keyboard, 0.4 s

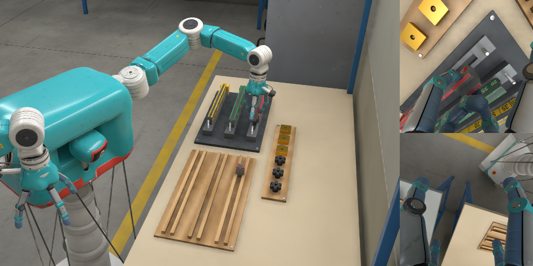R -354 726 769, 0 100 0, 64 1 77, 126, tips 0 -73 123, 72 0 123, 0 72 123, -72 0 123. L 205 895 1473, -1 100 -1, -24 -1 -97, 72, tips 0 102 102, 19 0 127, 0 17 79, -18 0 127. Base. Camera 1871, 0 56 83, 100 0 0

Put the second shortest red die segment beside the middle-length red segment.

L> d3 f24 w4
